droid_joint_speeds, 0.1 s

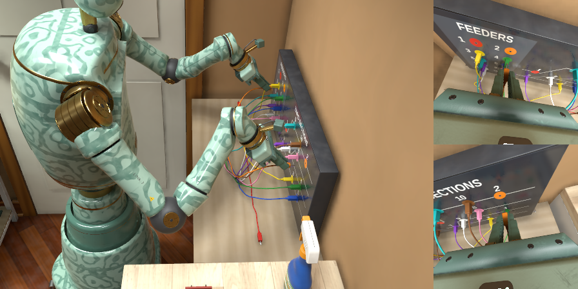R joints 41 25 -27 116 53 -117 -105, 575 -217 222, 71 -4 -70, -7 -100 -1, 11. L joints 47 15 -30 109 52 -118 -109, 599 149 239, 71 -3 -71, -5 -100 -1, 11. Torso joints 328. Base. Camera 257 -1037 1026, 11 74 -66, 99 -12 4

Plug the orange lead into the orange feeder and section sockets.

[0.13, -0.01, -0.03, -0.22, -0.03, 0.16, -0.11, 1.00, 0.14, -0.03, -0.05, -0.27, -0.07, 0.21, -0.12, 1.00, 0.000, 0.000, 0.000, 0.00]
